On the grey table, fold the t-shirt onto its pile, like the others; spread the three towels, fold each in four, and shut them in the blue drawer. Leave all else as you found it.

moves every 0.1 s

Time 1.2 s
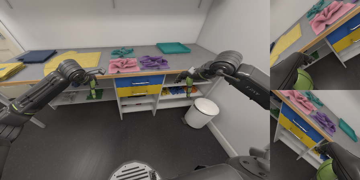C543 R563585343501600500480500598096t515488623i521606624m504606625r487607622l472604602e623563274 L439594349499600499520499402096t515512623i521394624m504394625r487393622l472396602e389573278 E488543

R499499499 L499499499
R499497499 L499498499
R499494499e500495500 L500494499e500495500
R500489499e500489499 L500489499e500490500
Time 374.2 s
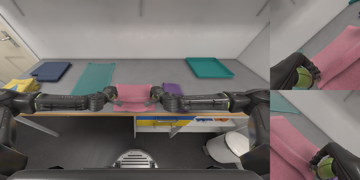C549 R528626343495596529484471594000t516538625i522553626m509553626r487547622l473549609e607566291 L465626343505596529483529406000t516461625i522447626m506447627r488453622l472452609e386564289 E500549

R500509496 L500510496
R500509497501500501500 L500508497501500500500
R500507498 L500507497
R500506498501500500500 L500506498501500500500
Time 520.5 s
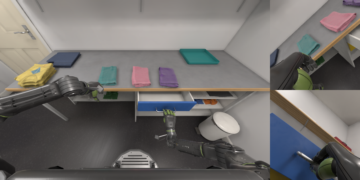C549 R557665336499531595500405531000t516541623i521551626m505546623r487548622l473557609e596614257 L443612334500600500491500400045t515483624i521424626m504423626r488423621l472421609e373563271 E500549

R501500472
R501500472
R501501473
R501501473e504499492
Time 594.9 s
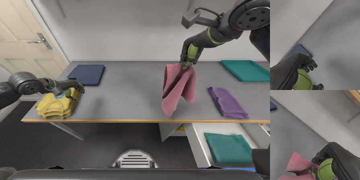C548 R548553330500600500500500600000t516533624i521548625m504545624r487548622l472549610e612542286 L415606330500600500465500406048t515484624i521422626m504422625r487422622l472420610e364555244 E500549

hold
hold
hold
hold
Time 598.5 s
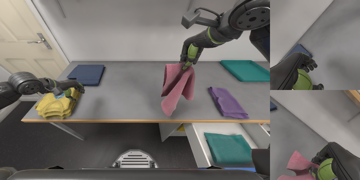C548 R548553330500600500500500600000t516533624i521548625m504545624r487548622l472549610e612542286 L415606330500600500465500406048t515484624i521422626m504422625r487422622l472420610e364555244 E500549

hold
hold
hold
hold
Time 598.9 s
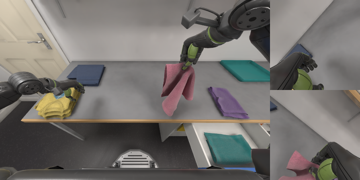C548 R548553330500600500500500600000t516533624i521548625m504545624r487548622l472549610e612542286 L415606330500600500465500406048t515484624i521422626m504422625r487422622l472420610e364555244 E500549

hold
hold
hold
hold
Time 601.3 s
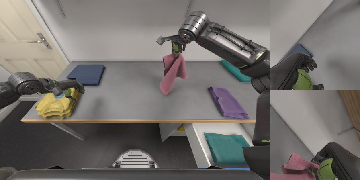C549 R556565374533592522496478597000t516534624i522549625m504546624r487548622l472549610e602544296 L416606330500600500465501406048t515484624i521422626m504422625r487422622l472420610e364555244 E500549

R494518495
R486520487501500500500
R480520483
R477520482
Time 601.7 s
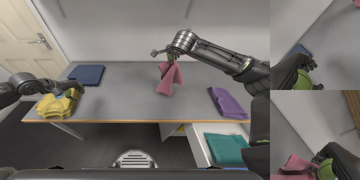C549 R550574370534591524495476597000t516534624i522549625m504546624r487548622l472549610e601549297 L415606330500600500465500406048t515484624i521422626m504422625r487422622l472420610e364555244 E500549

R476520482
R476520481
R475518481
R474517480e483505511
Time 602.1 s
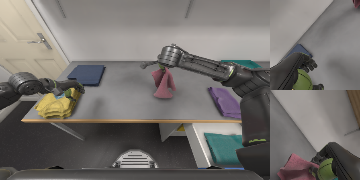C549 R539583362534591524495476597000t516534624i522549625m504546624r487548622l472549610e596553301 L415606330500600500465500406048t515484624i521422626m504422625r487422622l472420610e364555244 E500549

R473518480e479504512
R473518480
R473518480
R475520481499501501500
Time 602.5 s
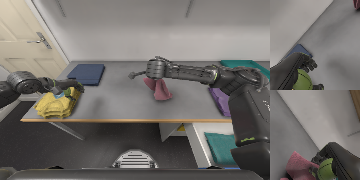C548 R527590354534591525495476597000t516534624i522549625m504546624r487548622l472549610e588555306 L416605330500600500465501406048t515484624i521422626m504422625r487422622l472420610e364555244 E500549

R476522481498501502500
R476523481498500502500
R477523482498500502500
R478523483498500502500 L501499499
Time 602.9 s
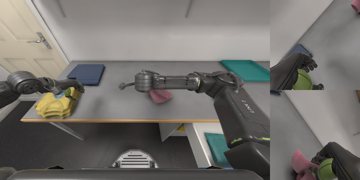C549 R516600346532592522497478598000t516534624i522549625m504546624r487548622l472549610e579562309 L416605330500600500465500406048t515484624i521422626m504422625r487422622l472420610e364555244 E500549

R479523484499500502500
R480521484499500503500
R481520485498500503500e482512501
R482518486498500502500
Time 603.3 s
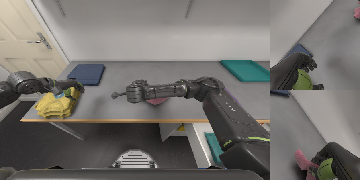C549 R507611339528594520497480598000t516534624i522549625m504545624r487548622l472549610e570570310 L416605330500600500465500406048t515484624i521422626m504422625r487422622l472420610e365555244 E500549

R483517487499500502500
R485516488499500503500
R486514488498500503500
R487513488498500503500
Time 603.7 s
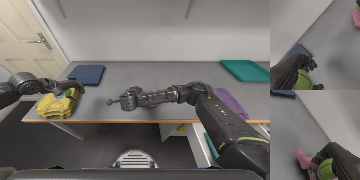C549 R499619334525595517498483598000t516534624i522549625m504545624r487548622l472549610e564576310 L416606330500600500465500406048t515484624i521422626m504422625r487422622l472420610e365555244 E500549

R488513490498500503500
R488512490498500503500
R489511491499500503500
R490510491499500502500
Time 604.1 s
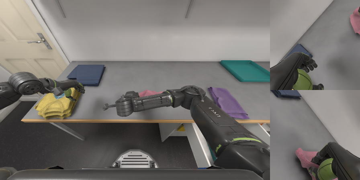C548 R493625330521597515498485599000t516534624i522549625m504545624r487548622l472549610e560580309 L416606330500600500465501406048t515484624i521422626m504422625r487422622l472420610e365555244 E500549

R491509492499500502500
R491508492498500502500
R492508493498500502500e492503499
R493507494499500502500
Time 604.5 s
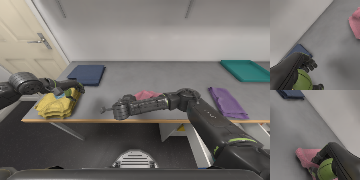C548 R489629327519597513499487599000t516534624i522549625m504545624r487548622l472549610e556583308 L416606330500600500465501406048t515484624i521422626m504422625r487422622l472420610e365555244 E500549

R494506494499500502500
hold
R500500498
hold
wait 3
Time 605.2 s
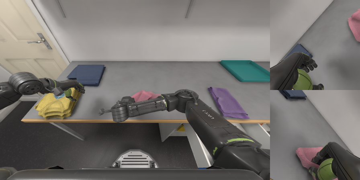C548 R487631325517598512499488599000t516534624i522549625m504545624r487548622l472549610e555584307 L416606330500600500465501406048t515484624i521422626m504422625r487422622l472420610e365555244 E500549

Rt504537480i497478488m502492495r500501500l499502500 Lt500495500i500503500m500501500r500504500l500504500
Rt501519492i499498498m500506499r500508500l497510501 Lt501481497i500510499m500505499
Rt499496500i500516501m499521502r500519500l498520501 Lt501493499i500504499m500502499r500504500
Rt499486501i500522500m501526501r500520500l500521500 L501498499t502479495i500512498m500508499
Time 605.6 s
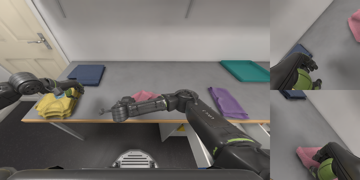C548 R487631325517598512499488599008t516535623i521558626m502558625r487561622l470563611e555584307 L416606330500600500465501406031t516473623i521429625m504426624r487426622l472424610e365555244 E500549

Rt499482502i499522499m501523501r501518499l501513499 Lt499507502i500498501m500501501
R501499499500500501500t499487501i500513499m502511500r501509499l501508499 Lt499508502
Rt500496500i500504500m501503500l501505499
L502498499
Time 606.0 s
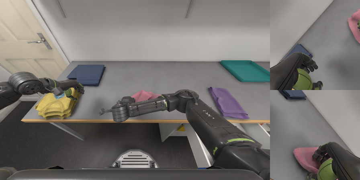C548 R487631325516598512499488599039t515520624i521574625m504574625r488574621l472575609e556585307 L416606330500600500465500406036t515478625i521427626m504427625r487426622l472424610e365555244 E500549

Rt500501500m500499500 Lt500502500
hold
hold
R501499499499500501500 L502498499
hold
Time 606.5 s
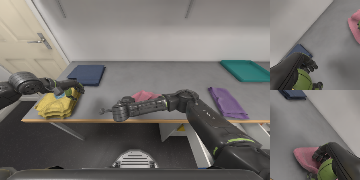C548 R487631325516598511499489599038t515520624i521573625m504573625r488574621l472576609e556585307 L416605330500600500465501406038t515479624i521427626m504427625r487426622l472424610e365555244 E500549

R501499498499500501500 L502499500
R501498495499500502500 L503499500
R501497492498500503500 L503499499
R501496491498500504500 L504498499
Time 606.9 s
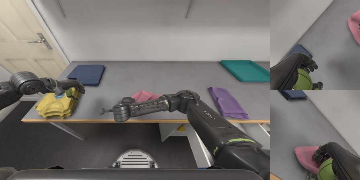C548 R487631323512599508499492600038t515520624i521573625m504573625r488574621l472576609e557585307 L417606330500600500465500406038t515479624i521427626m504427625r487426622l472424610e365555245 E500549

R501494491498500504500 L505498499
R502490493497500504500 L506499499500499500500
R505486496497500504500 L508500498
R512477498497500505500 L511501498500498501500
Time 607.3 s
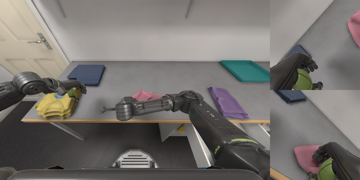C548 R488626321506600504500496600038t515520624i521573625m504573625r488574621l472576609e560586307 L420606330500600500467500406038t515479624i521427626m504427625r487426622l472424610e365556246 E500549

R518470500497500505500e522481506 L514501498
R523475501497499504500e527474506 L517502498500498500500
R525484501497498503500e531482500 L519502498500497500500
R529491502499497502500e535490494 L522503498500497500500
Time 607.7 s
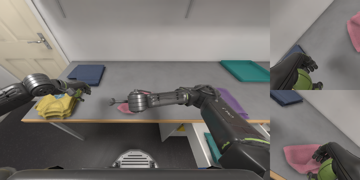C548 R498617321500600500498500600038t515520624i521573625m504573625r488574621l472576609e572577308 L427607330500600500470500405038t515479625i521427626m504427625r487427622l472424610e366559251 E500549

R533496502500496501500e539493490 L525504499500497500500
R537498503500495500500 L528505499500497500500
R539498505500495500500 L530505499500498500500
R542498505500496500500 L532506499500498500500
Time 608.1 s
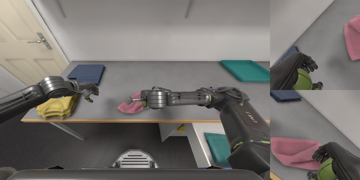C548 R514616323500600500491500600038t515520624i521573625m504573625r488574621l472576609e591574301 L439609330500600500474500403038t515479624i521427626m504427625r487427622l472424610e369565260 E500549

R543498505500496500500 L533506499500497500500
R543498506500496500500 L533506499
R543499506500496500500 L533506500500498500500
R542499505500497500500 L532506499500498500500
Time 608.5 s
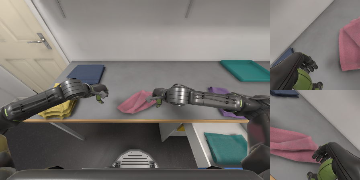C549 R532615326500600500485500599038t515520624i521573625m504573625r488574621l472576609e610570287 L453612330500600500478500403038t515479624i521427626m504427625r487427622l472424610e376574273 E500549

R538499505500497500500 L529505499500498500500
R523499502 L517503499e513505515
hold
L499499500500500500500
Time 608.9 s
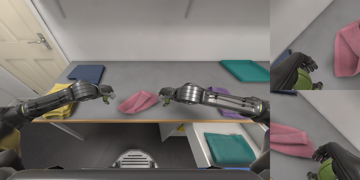C548 R540615327499600500483500598038t515520624i521573625m504573625r488574621l472576609e618567277 L459614330500600500479500402038t515479625i521427626m504427625r487427622l472424610e382577280 E500549

hold
R500499500
hold
R496499504501498500500t500504500i500498500m500499500r500497500l500497500 L503500498501502500500t500496499i500503499m500501499r500503500l500503500
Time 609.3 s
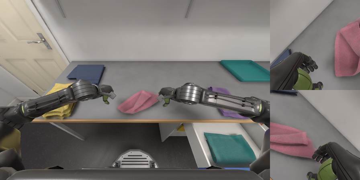C548 R540615327500600500482500598038t515521624i521573625m504573625r488574621l472576609e618567277 L459614330500600500479500402038t515479624i521427626m504427625r487427622l472424610e382577280 E500549

R488500512501493500500t501514498i500493499m500496499 L508502496502505500500t501490498i500507498m500503499
R482502518501490500500t500506499i500497499m500498499r500498500 L512505495502508499500t500496499i500504499m500501499r500502500
R479503521502488501500t501515496i500492498m500495498 L513507495503510498500t501491499i500505500m500502500
R478504522503486501500t499494501i500502501m500500501 L514508495503511498500t500504501i500497501m500499501
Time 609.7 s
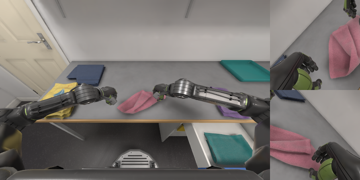C549 R532617336499600502467498594019t516533622i521566624m504569624r488571621l472573609e614569283 L465617328502600504466504406025t516471623i521433625m504429625r487429622l472427610e383579279 E500549

R478504521503484501500 L514508495504512499500m500501501
R481505519502484501500 L514509495504513499500
R484506517502483501500 L512510495504513498500
R487507513503485502500 L510511495504512498500
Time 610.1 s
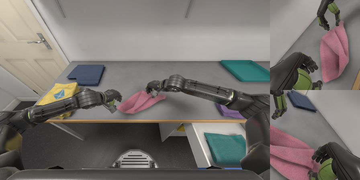C549 R524620344497600504444495583031t515524624i521570626m504570626r488571621l472573609e609570288 L471621326505599509449510415032t515476624i521430625m504430625r487429622l472427610e383582277 E500549

R491507509502488502500 L508511496503510498500
R494508505501491501500 L506511496502507499500
R496508504501494500500 L504510497502505499500
R497508502500496500500 L504510497501503499500
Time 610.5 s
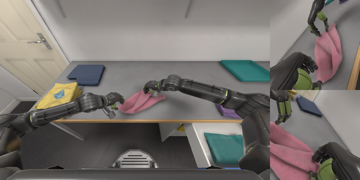C549 R521624347495600505434493575031t515524624i521570626m504570626r488571621l472573609e607571290 L473626325508599511441514421032t515476624i521430625m504430625r487429622l472427610e382584275 E500549

R498507501500497500500e497499503 L502509498501503499500
R499505500501498500500 L501506499
R500501500
L501500498
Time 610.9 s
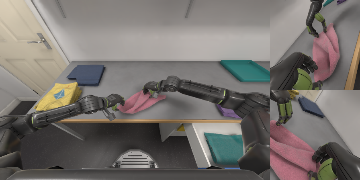C549 R521626348495600505432493573032t515524624i521570626m504570626r488571621l472573609e606571290 L474629325509599512439515422032t515476624i521430625m504430625r487429622l472427610e382585274 E500549

hold
hold
R500501498 L500501500
R499504498 L500503500
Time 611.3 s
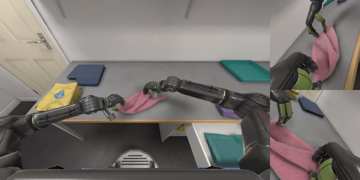C549 R521627347495600506432493573032t515524624i521570626m504570626r488571621l472573609e606572290 L474630325509599512439515422032t515476624i521430625m504430625r487429622l472427610e382585274 E500549

R499505497 L501504499
R500505497 L501505498
R500506497 L500506498
R499507498 L500507499
